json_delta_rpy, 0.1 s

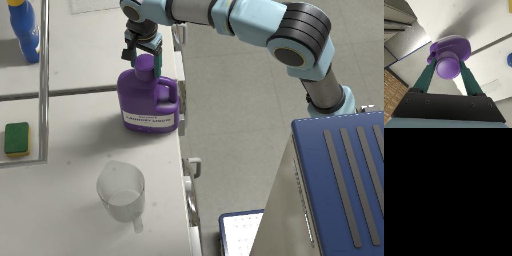R 614 -350 263, 1 -1 -100, 83 -55 2, 57. Camera 610 487 1402, -7 -49 -87, -99 12 1

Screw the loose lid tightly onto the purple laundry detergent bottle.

{"arm": {"position": {"x": -0.2, "y": -0.4, "z": -0.2}, "rotation": {"roll": 0.2, "pitch": -0.3, "yaw": -8.7}, "grip": 0.55}}
